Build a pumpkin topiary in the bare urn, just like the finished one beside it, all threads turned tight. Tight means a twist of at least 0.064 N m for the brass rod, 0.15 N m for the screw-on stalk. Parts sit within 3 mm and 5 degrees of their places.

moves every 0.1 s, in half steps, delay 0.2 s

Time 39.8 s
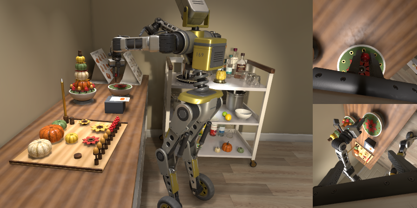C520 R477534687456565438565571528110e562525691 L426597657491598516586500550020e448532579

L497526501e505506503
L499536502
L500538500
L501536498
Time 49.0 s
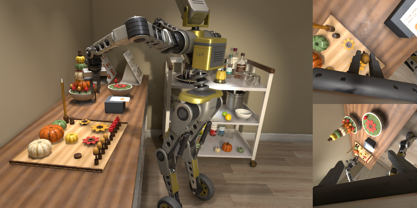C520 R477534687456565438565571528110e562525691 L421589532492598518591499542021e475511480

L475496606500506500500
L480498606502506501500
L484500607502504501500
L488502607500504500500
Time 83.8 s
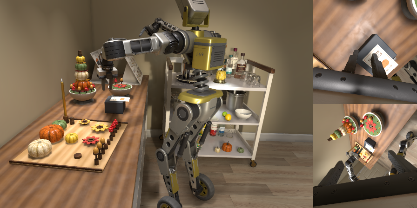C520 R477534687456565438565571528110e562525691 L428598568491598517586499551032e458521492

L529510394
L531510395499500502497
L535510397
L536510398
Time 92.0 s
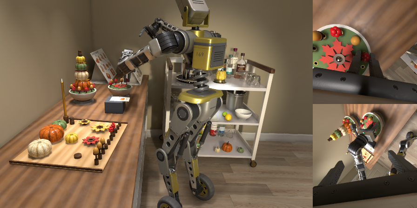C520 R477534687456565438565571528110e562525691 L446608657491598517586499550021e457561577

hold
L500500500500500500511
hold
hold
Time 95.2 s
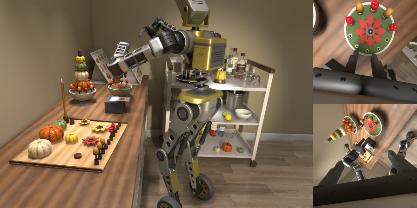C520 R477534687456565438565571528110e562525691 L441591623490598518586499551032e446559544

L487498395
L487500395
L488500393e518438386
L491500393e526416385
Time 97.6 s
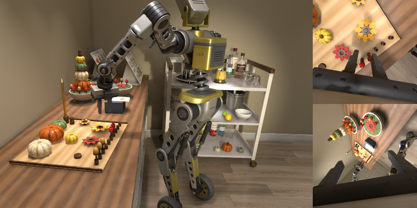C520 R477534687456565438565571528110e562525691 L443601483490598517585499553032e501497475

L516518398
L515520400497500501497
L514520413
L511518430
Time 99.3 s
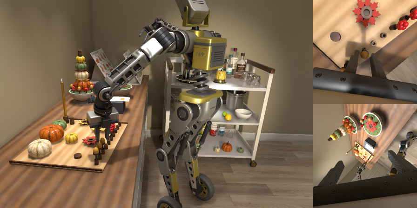C520 R477534687456565438565571528110e562525691 L449616449490598516584500554029e504519469

L500512500e496508500
L500504500
hold
L500500500500500500489
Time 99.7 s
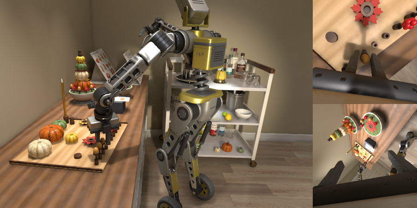C520 R477534687456565438565571528110e562525691 L449619449490598516584500554029e502520469

hold
hold
hold
hold
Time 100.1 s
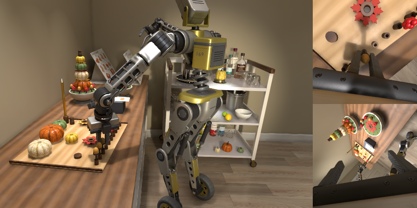C520 R477535687456565438565571528110e562525691 L449619449490598516584500554021e502520469

hold
L500484500
L500464500
L500438504
L496422514
L487438550
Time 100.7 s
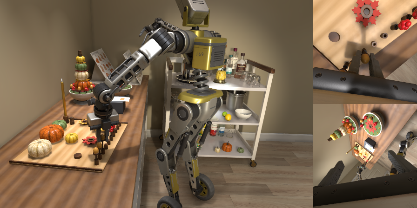C520 R477534687456565438565571528110e562525691 L448612449490598516584500554021e505515470

L476466588
L472484604e478452515
L471490606
L470494607
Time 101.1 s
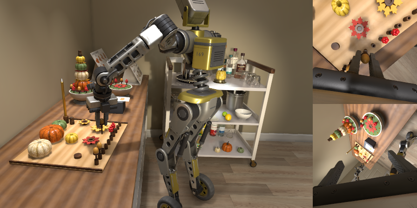C520 R477535687456565438565571528110e562525691 L444602466490598516584500554021e504503472

L470494607
L472496607
L472496607
L472494607
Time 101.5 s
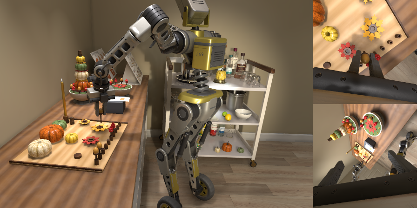C520 R477534687456565438565571528110e562525691 L438601489490598516584500554021e495496476

L472494607
L475496606
L477496607
L480496609
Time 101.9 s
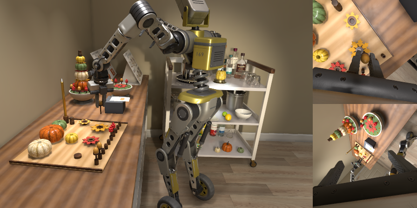C520 R477534687456565438565571528110e562525691 L432600513490598516584500554021e483494482

L483496608
L484496607
L486496608
L487496609
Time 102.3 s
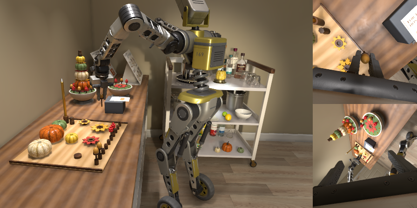C520 R477534687456565438565571528110e562525691 L428599537490598516584500554021e471500486

L489496610
L491496611
L494494610
L496494609
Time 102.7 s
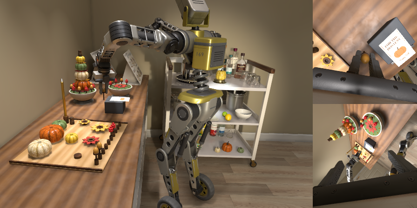C520 R477534687456565438565571528110e562525691 L426598561490598516584500554021e459518491

L498496610
L498496610
L500496611
L503498610
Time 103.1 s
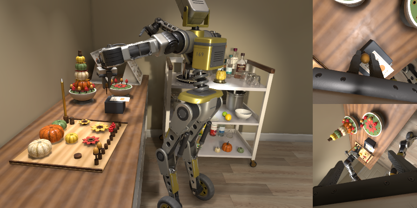C520 R477534687456565438565571528110e562525691 L425597585490598516584500554021e450543507

L504498611
L503498610
L502500608
L502502596
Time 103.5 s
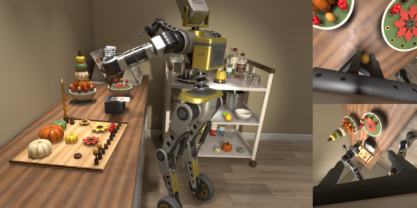C520 R477534687456565438565571528110e562525691 L425596610490598516584500554021e446555531

L502504580
L501506554
L501506533
L500504516
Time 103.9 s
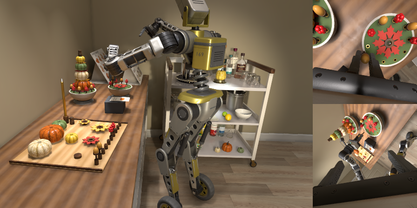C520 R477535687456565438565571528110e562525691 L426597627490598516584500554021e446557549

hold
hold
hold
hold
L500514500
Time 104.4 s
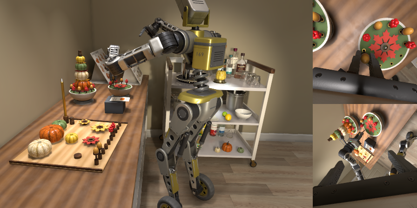C520 R477534687456565438565571528110e562525691 L426597629490598516584500554021e446557551

L500528500
L500536500
L500536500
L502534501
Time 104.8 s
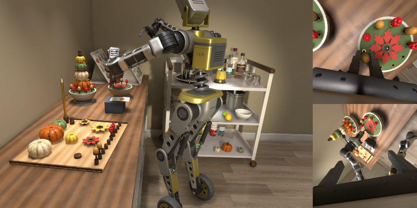C520 R477535687456565438565571528110e562525691 L426602629490598516584500554021e447559551

L500528500
L500516500
hold
hold
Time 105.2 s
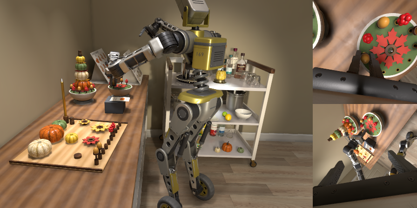C520 R477534687456565438565571528110e562525691 L426608629490598516584500554021e448561551

hold
hold
hold
L500500500500500500511
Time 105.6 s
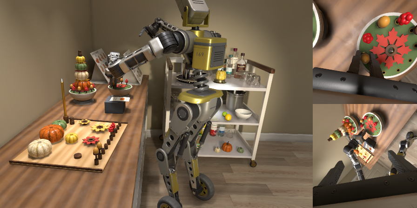C520 R477534687456565438565571528110e562525691 L426608629490598516584500554021e448561551

hold
hold
hold
hold
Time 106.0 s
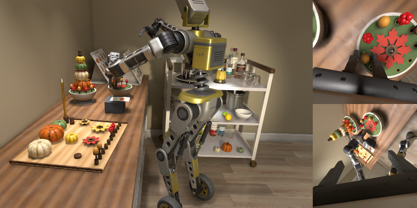C520 R477534687456565438565571528110e562525691 L426608629490598516584500554032e448561551

hold
hold
hold
hold
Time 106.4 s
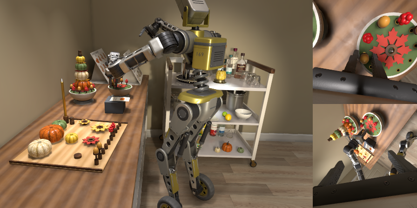C520 R477534687456565438565571528110e562525691 L426608629490598516584500554032e448561551

hold
hold
hold
hold
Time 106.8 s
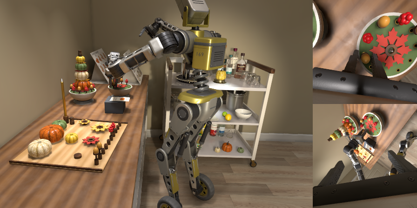C520 R477534687456565438565571528110e562525691 L426608629490598516584500554032e448561551

hold
hold
L498484499
L499464497e489482496
L500440488
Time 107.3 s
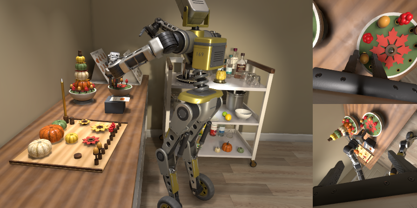C520 R477534687456565438565571528110e562525691 L426608629490598516584500554032e448560551

L499430474
L498446441
L498470408
L496484391
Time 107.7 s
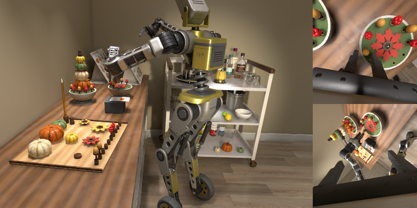C520 R477534687456565438565571528110e562525691 L426595625489598517584500554032e445555544

L497488390
L497490390
L497490390
L497492390
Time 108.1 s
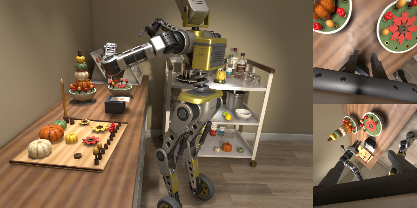C520 R477534687456565438565571528110e562525691 L425591601489598517584500554032e446550520

L497494390
L499494391
L499494391
L502494390
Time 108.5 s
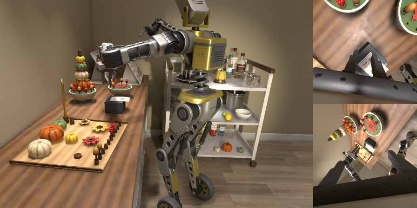C520 R477534687456565438565571528110e562525691 L425590577489598517584500554032e454531497

L503496388e563374460
L503498388
L505500389
L509502389
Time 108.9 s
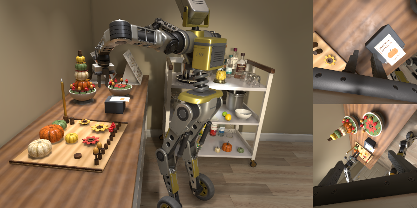C520 R477534687456565438565571528110e562525691 L425589553490598517584500554032e468503487

L511502390
L514504390
L515506391
L517508392
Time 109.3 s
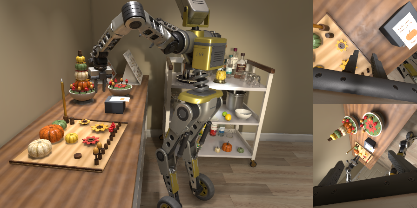C520 R477535687456565438565571528110e562525691 L427589528489598517584500554032e481492483

L519510393
L521510392
L523512393
L525514394
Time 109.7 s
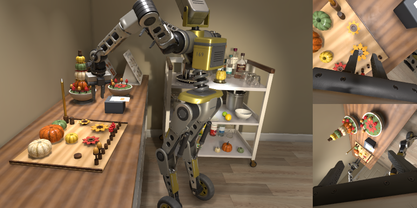C520 R477534687456565438565571528110e562525691 L431591504490598517584500554032e492493478

L526514392
L526516392
L527518395
L528520396
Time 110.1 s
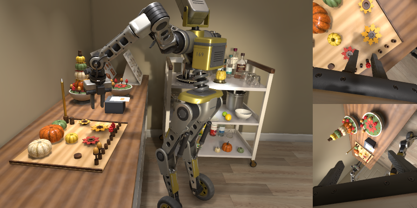C520 R477534687456565438565571528110e562525691 L437594481489598517584500554032e501498474

L527520395498500499497
L526524397
L524530403
L522534415
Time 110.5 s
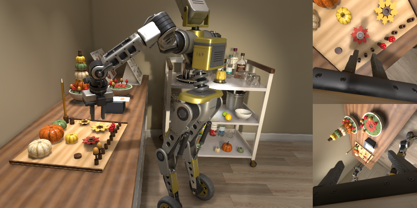C520 R477534687456565438565571528110e562525691 L443599457490598517584499554029e505508471

L517536431
L509532457
L505526480
L502514492
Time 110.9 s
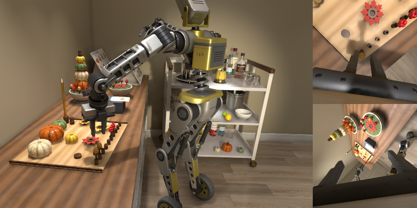C520 R477534687456565438565571528110e562525691 L447606440490598517584499554029e503519469

L500504496
Le495494501
hold
hold
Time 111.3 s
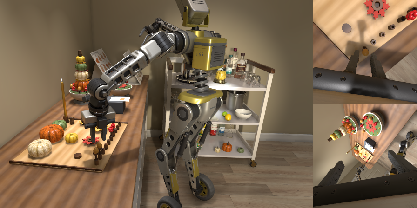C520 R477534687456565438565571528110e562525691 L447609439490598516584500554029e502520469

L501512503
L501524505
L501534505
L501540503
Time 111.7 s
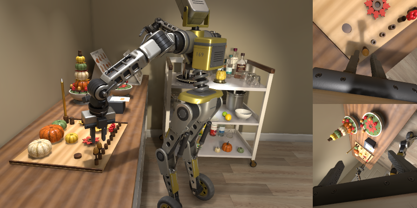C520 R477534687456565438565571528110e562525691 L448611439490598516584500554029e501521469

L500536500
L500526500
L500512500
hold
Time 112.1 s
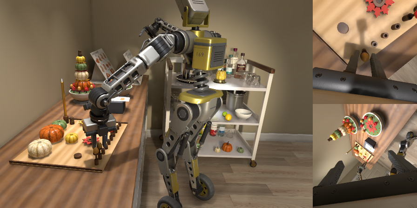C520 R477534687456565438565571528110e562525691 L448618440490598516584500554029e500527470

hold
L500500500500502500489
hold
L500500500500500500500
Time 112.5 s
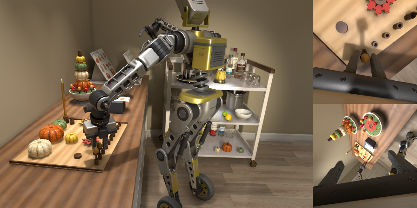C520 R477534687456565438565571528110e562525691 L448619440490598516584500554026e500527470

hold
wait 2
L500484500
L500466500
L502440501
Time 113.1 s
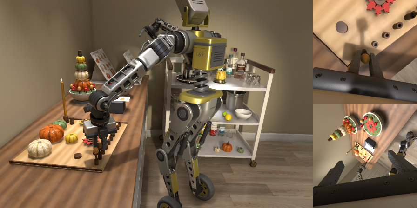C520 R477534687456565438565571528110e562525691 L448619440490598516585500553021e500526470

L500424512e518436501
L495440548
L490466584
L487484601
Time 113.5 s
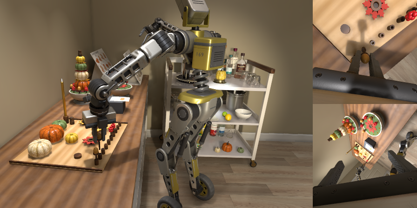C520 R477534687456565438565571528110e562525691 L448606442490598516584500554021e504514470

L487490606
L487492606
L487494606e480460514
L487494606e472462516
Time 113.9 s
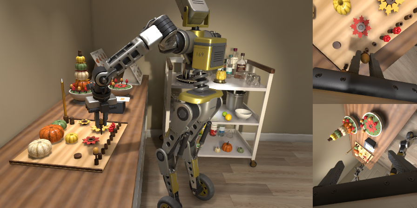C520 R477534687456565438565571528110e562525691 L445602464490598516584500554021e505503472

L488496607e466464519
L488496607
L487496606
L488496604
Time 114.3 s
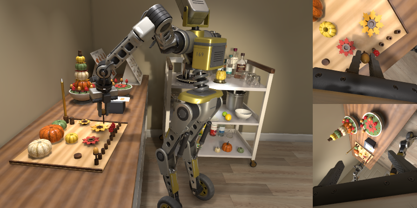C520 R477535687456565438565571528110e562525691 L442601487490598516585500553021e497495476

L491496606
L493496607
L494496605
L494498605
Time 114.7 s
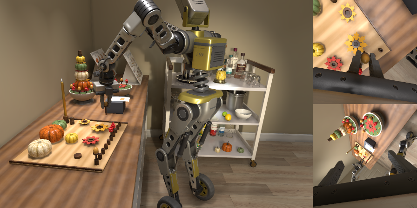C520 R477534687456565438565571528110e562525691 L440600511490598516585500553021e485490483

L496498606
L498496606
L501496605
L503496606
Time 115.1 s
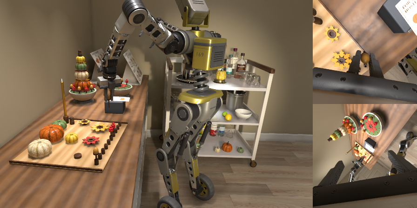C520 R477535687456565438565571528110e562525691 L439599534490598516585500553021e473493488

L503496606
L503496606
L506496605
L508496605
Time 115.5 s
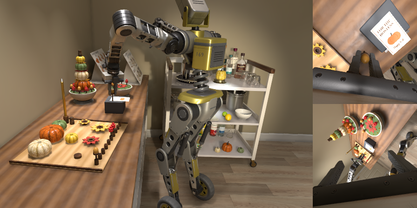C520 R477534687456565438565571528110e562525691 L440598558490598516585500553021e462511490

L510496606e455642564
L512496607e461630582
L515496606
L517498605
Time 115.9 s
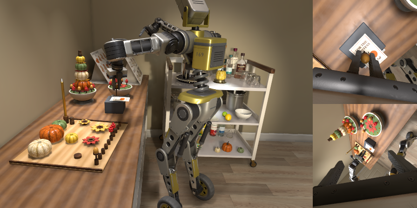C520 R477534687456565438565571528110e562525691 L441597581490598516584500554021e452541503

L517498605
L519498606
L519498606
L517498605
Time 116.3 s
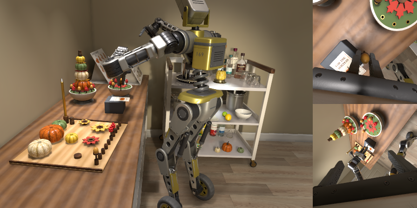C520 R477535687456565438565571528110e562525691 L445596604490598516584500554021e448557528

L517498605
L517498605
L518500601
L516502588
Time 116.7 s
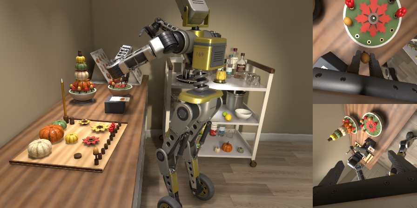C520 R477534687456565438565571528110e562525691 L449596628490598516585500553021e449561553

L510502573
L506506552
L505508531
L504506514
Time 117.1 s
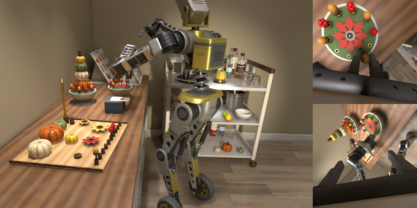C520 R477534687456565438565571528110e562525691 L452596646490598516585500553021e453561569

hold
hold
hold
L498512499
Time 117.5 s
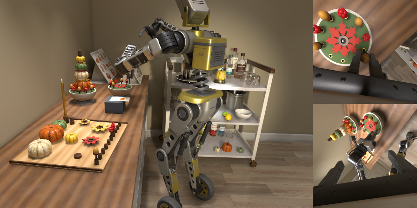C520 R477534687456565438565571528110e562525691 L452597649490598516585500553021e453561570

L498526499
L498536499
L500538500
L500534500
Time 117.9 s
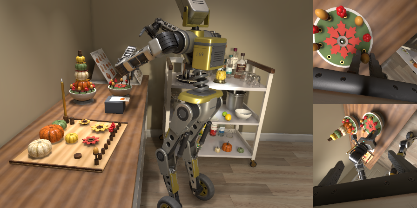C520 R477535687456565438565571528110e562525691 L452602649490598516585500553021e454562569

L500528500
L500514500
hold
L500500500
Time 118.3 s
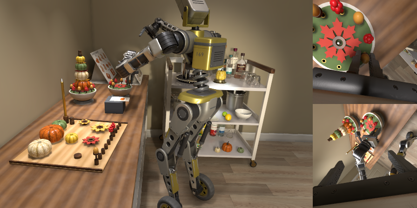C520 R477534687456565438565571528110e562525691 L452608649490598516585500553021e455565569

hold
L500500500500500500511
hold
hold
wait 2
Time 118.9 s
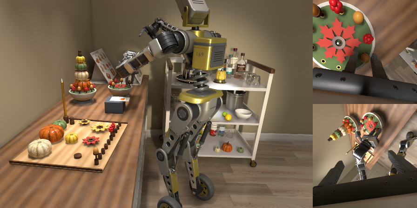C520 R477534687456565438565571528110e562525691 L452608649490598516585500553032e455565569

hold
hold
hold
L500486500
